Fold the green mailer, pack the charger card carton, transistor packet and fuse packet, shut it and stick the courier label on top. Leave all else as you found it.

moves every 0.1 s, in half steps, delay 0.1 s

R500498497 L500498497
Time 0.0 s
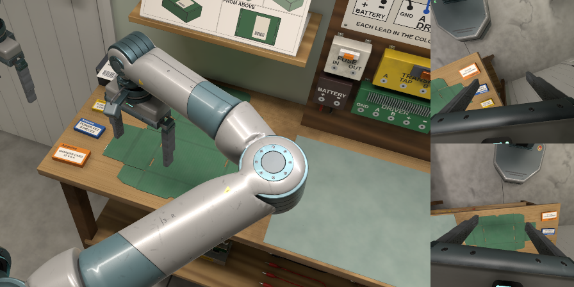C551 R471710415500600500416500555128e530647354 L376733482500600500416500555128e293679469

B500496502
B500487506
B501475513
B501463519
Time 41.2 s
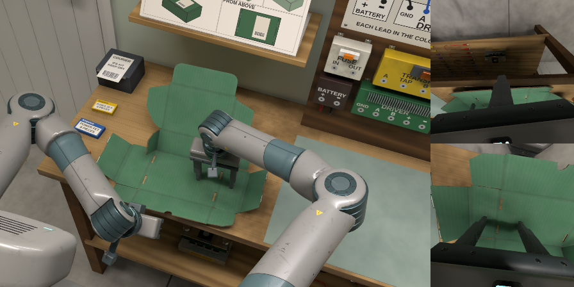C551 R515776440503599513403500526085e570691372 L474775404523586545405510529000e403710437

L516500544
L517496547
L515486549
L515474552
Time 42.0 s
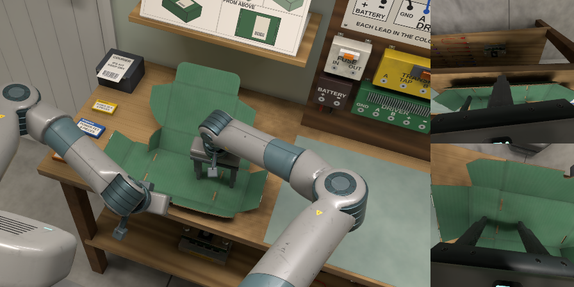C551 R515776441503599513404500527085e570691372 L479769419524587543405512529000e393702439

L516468566472508483500
L518480570471508482500
L519498568469508480500
L518514567472508480500
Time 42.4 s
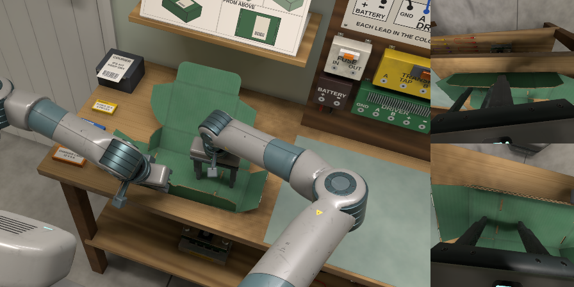C551 R515776441503599514404500527085e570691372 L481765428532591528407524530000e379701438

R498514496500498500500 L514526559475506483500
L512534549482504487500
L508538536490502491500
L506536527
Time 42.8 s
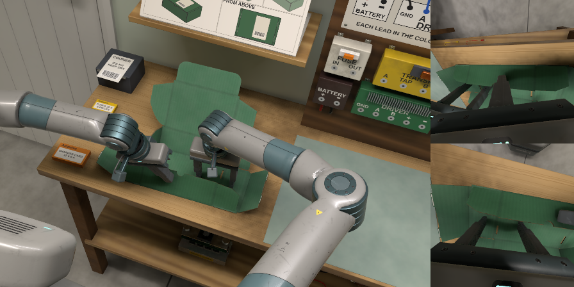C551 R515776441504599514404500527085e570691372 L484768437541590514411536529000e372706437

R498514496 L504534520
hold
L502530513
L500524508
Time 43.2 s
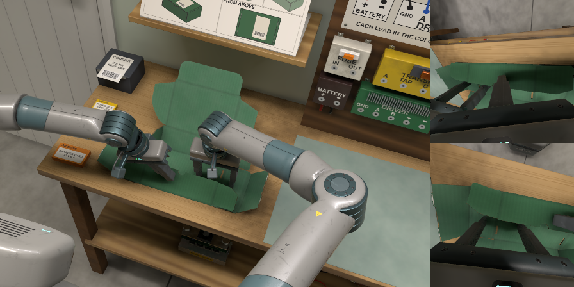C551 R515776441504599514404500527085e570691372 L484770438543589513412538529000e371708437

L496506496
L486486479
L464472454
L437466427502498504500
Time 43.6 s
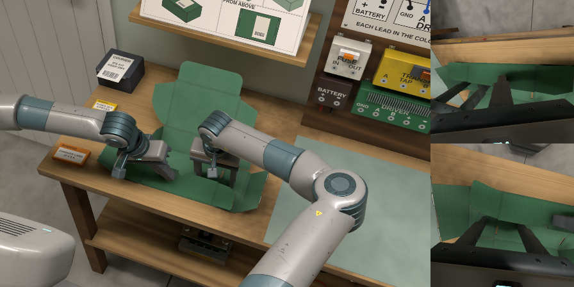C551 R515776441503599513404500527085e570691372 L484769438543589514412538529000e370707437

L416482414e444482490
L405504414504498504500e436498485
L395526432506498503500e414516476
L390538452507500498500e395526464
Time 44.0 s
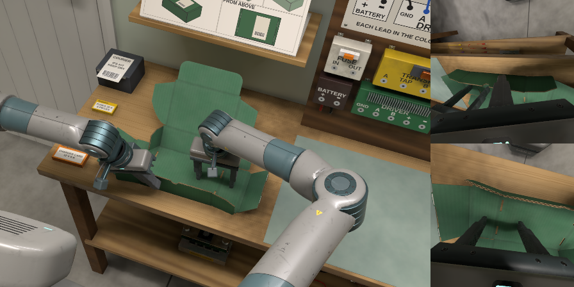C551 R515776441504599513404500527085e570691372 L471767426541590516411536529000e359706435

L395540473507500495500
L411536485
L440524492503500497500
hold
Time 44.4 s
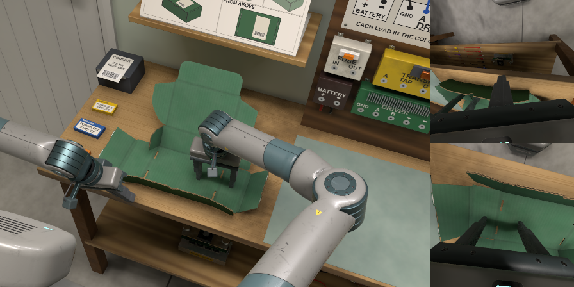C551 R515776441504599513404500527085e570691372 L455773421543588519412537530000e343709428

hold
hold
hold
hold
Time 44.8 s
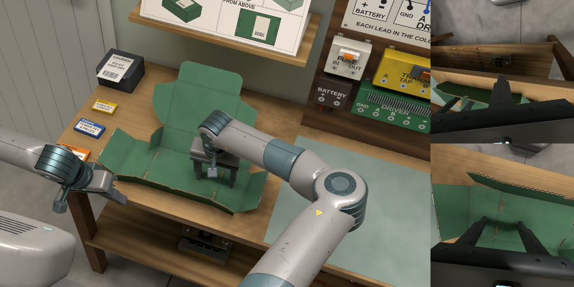C551 R515776441504599513404500527085e570691372 L453774421544588520412537530000e341710427

hold
hold
L501498499
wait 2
L494498527499504501500
L486500555496508502500
L480500579492510503500
L480500587490512502500
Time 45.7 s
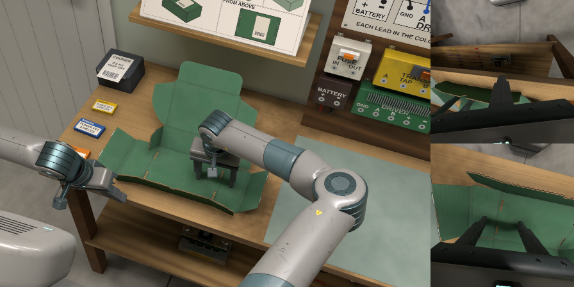C551 R515776441504599514404500527085e570691372 L451774425543588517412537532000e338708426

L490498583488510505500
L504494576485506505500
L522490568482504505500
L537488563481504507500
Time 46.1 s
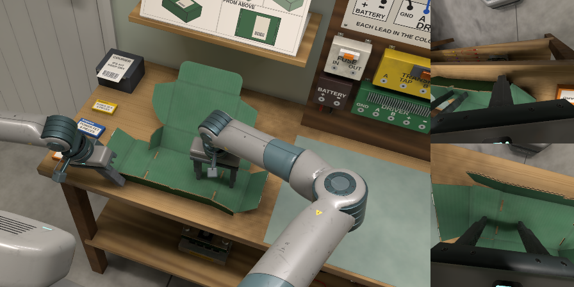C551 R515776441504599513404500527085e570691372 L450774438542590508413537533000e339705427

L554486554479504508500e580484537
L569486540479504508500e596484540
L576488520479504508500
L575494503481504507500
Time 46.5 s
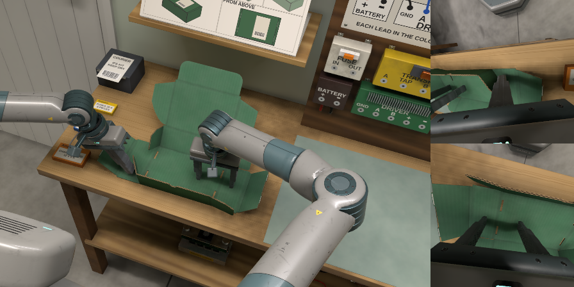C551 R515776441504599513404500527085e570691372 L458772447538592496412537531000e352702433

L569496484485502505500
L561500469
L549504455
L536506451
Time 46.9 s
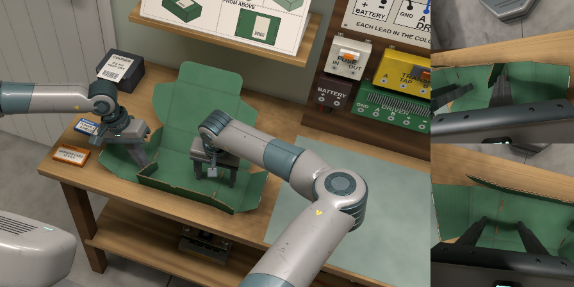C551 R515776441504599513404500527085e570691372 L469772445535593488412537529000e363703436

L523506454
L512504460
L506504473
L502502486
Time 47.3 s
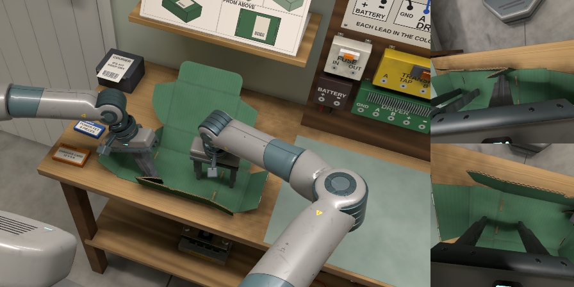C551 R515776441504599513404500527085e570691372 L472773438535593489412537529000e365703436

L496498513
L488494540
L465490560501500499500
L445490564504500498500
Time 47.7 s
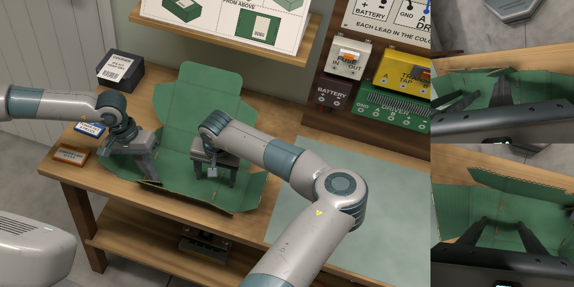C551 R515776441504599514404500527085e570691372 L472772440535593488412537529000e363703436

L450494546
L469496526
hold
hold
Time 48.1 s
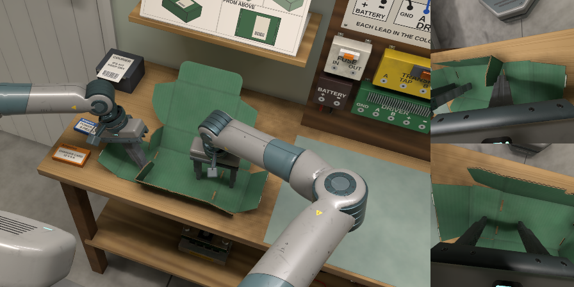C551 R515776441504599514404500527085e570691372 L465771447536593490412538530000e358703435

hold
hold
hold
L478484494504500498500
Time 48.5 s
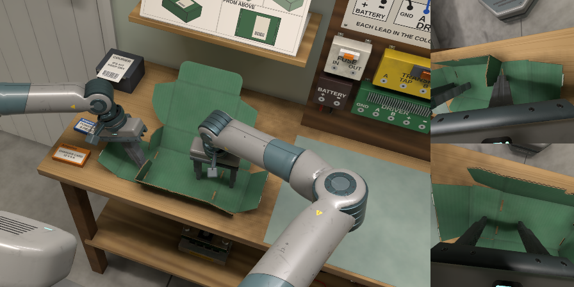C551 R515776441504599513404500527085e570691372 L465771448536593490412537530000e358703435

L459468492508496497500e448476486
L445446496507486498500
L448432504500476503510
L465430515490466505500
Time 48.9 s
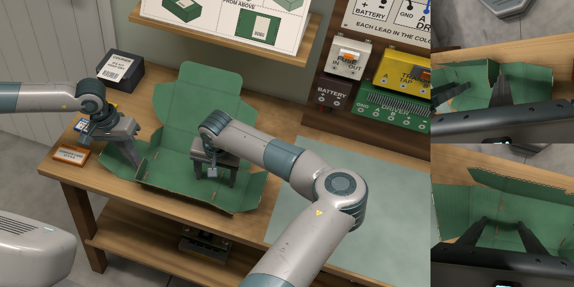C551 R515776441504599513404500527085e570691372 L459766447537593495411537527000e350698432

L486438522482462508520
L500448524478458510500
L507456525475458510511
L509464519478456510500
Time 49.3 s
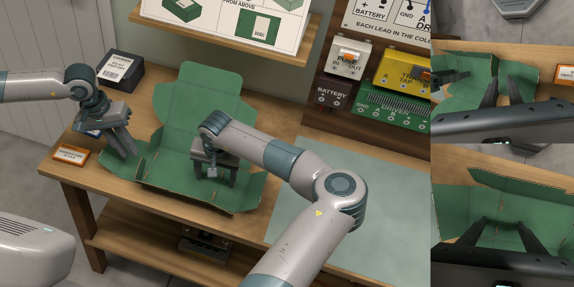C551 R515776441504599514404500527085e570691372 L456757450535594494407535505034e351693433

L511472515479456508510
L513480512482454508500
L513486509483454509510
L513490506483454509500
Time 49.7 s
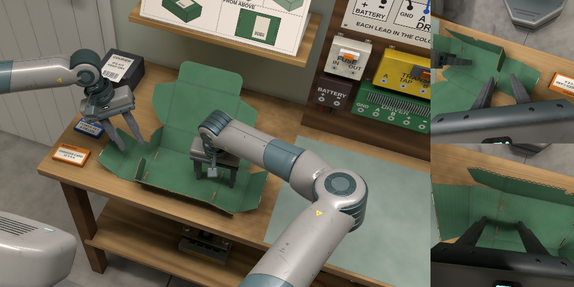C551 R515776441504599513404500527085e570691372 L457753453532594491407530478054e355691434

L514492505485452508510e526484507
L514494505485452508500e520482505
L513496504488452508509e520482505
L513496504488452508500e524488506
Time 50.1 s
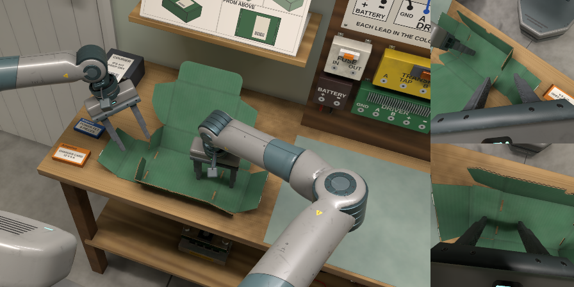C551 R515776441504599513404500527085e570691372 L459751454530595491415523453073e358688435

L514498502488452508510
L514498502488452508500
L513500501488452508509
L513500501488454508500
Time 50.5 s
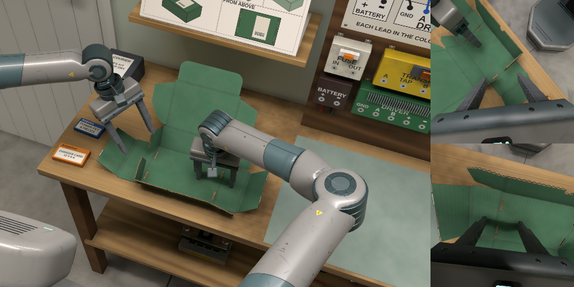C551 R515776441504599513404500527085e570691372 L462751455528596492430515431092e361686436

L514502499488454508510
L516504501486452509500
R498508496 L514510502486452509509
R503486494 L513524501488456508500
